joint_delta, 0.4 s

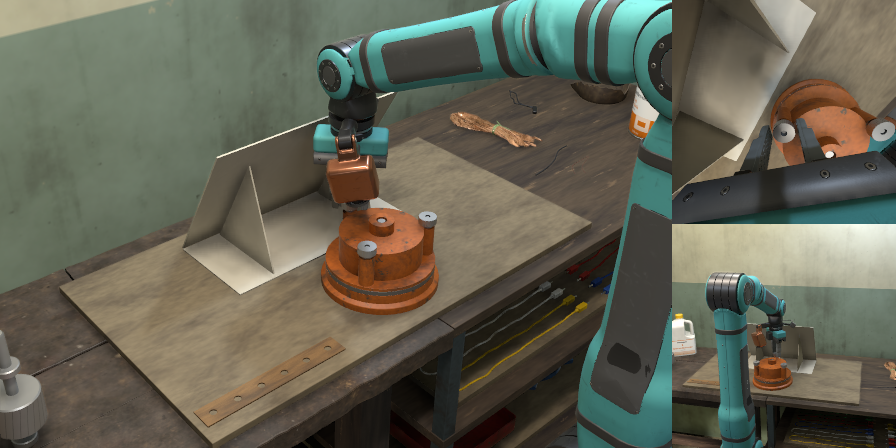R joints 0 -5 119 0 66 -133, 572 1 125, 0 0 -100, -73 -68 0, 35. Camera -311 791 841, 64 -55 -54, -65 -76 0

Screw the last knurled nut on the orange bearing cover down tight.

R499501500499500789484
